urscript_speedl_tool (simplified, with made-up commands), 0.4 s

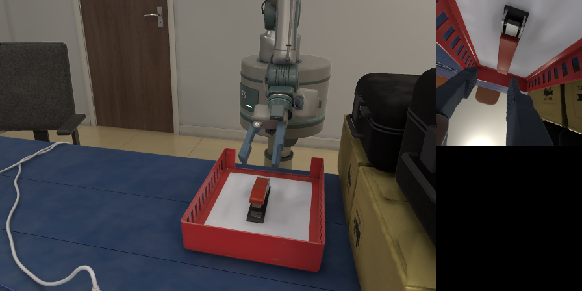R 124 367 753, -19 63 -76, 97 0 -25, 58. Camera 479, 0 40 92, 100 0 0

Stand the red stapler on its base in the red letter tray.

speedl(in_tool([-0.061, 0.001, -0.120, 0.00, 0.00, 0.00]), a=5)
rq_move(90)
